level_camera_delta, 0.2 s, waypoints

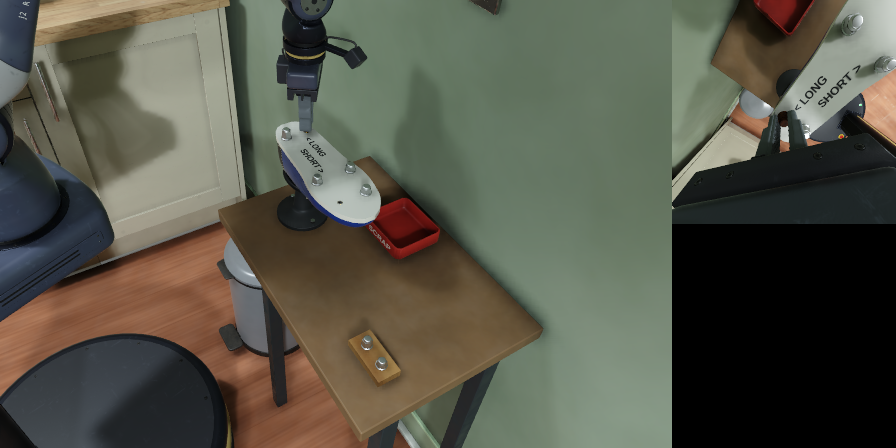R -36 555 809, 0 100 0, -7 0 -100, 14. Camera 752, 2 71 71, 100 -3 0

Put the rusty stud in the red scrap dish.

R518473495500500500486
